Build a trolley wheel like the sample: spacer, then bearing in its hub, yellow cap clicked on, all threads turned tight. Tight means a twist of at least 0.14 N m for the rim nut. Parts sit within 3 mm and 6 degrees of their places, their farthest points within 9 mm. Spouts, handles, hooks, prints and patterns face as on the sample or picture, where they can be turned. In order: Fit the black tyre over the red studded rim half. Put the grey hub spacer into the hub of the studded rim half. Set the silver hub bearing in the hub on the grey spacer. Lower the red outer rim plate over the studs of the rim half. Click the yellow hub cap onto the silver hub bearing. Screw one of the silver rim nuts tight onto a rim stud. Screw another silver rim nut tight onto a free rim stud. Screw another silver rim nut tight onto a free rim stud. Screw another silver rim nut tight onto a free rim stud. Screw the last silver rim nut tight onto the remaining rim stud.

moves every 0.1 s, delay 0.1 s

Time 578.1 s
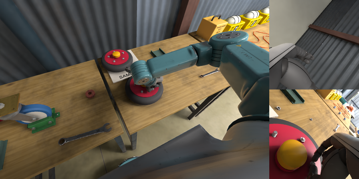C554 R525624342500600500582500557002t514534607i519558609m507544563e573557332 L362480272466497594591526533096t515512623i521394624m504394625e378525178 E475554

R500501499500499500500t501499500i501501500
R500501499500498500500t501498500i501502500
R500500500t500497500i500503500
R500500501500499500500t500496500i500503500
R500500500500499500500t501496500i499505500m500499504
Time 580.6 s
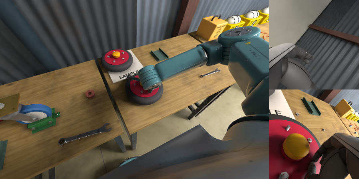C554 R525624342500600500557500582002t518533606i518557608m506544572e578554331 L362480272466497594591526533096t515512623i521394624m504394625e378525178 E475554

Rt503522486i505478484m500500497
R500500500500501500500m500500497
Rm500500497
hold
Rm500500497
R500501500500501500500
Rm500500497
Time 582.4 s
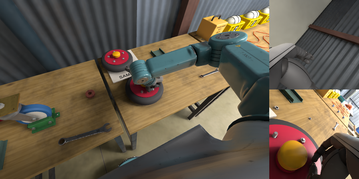C554 R524624342500600500584500554002t514534607i519557609m506545564e572557332 L362480272466497594591526533096t515512623i521394624m504394625e378525178 E475554

hold
R501502499t504512493i502488492
R501502498t499500500i500499500
R501501498500499500500t500499500i500501500
Rt500498500i500502500
R501501499500498500500t500497500i500503500
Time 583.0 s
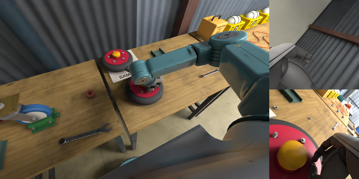C554 R525624342500600500584500554002t514534607i519557609m506545564e572557332 L362479272466497594591526533096t515512623i521394624m504394625e378525178 E475554

R500500500500498500500t500497500i499504500m500500501
Rt502496499i499506499m500499505
Rt503498500m500498507
Rt503499500m500499507
Rm500500506
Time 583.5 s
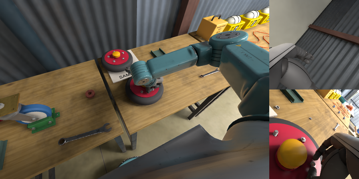C554 R525624341500600500583500556010t515529607i518564608m506544568e572557332 L362479272466497594591526533096t515512623i521394624m504394625e378525178 E475554

hold
R500495501500499500500t501501499
R500486502500498500500i500499499m500500501
R501479510500494500500
R502476524500488500500
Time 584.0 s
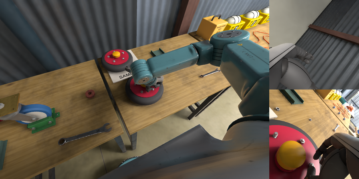C554 R525621342500600500582500557010t517530606i518565608m506544574e573555332 L362479272466497594591526533096t515512623i521394624m504394625e378525178 E475554

R503477534500484500500t500499500i499501500
R504479537500483500500
R505483534500482500500e516482496
R506487531500482500500
R508490528500482500500
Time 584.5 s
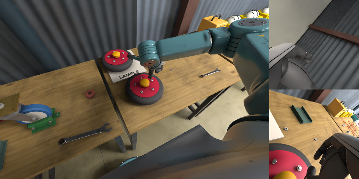C554 R526610357500600500564500577010t517529606i517565608m506543574e581546331 L362479272466497594591526533096t515512623i521394624m504394625e378525178 E475554

R509492526501482500500
R510494525501481500500
R511496525500481500500
R513496525500482500500
R514497524500482500500
